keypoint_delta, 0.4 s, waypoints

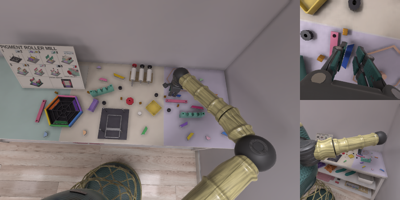R 206 953 419, 0 100 0, 14 0 99, 27. Base. Camera 1000, 5 93 35, 100 -5 0

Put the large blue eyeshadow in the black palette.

R500522497499501500500501500 B500500500
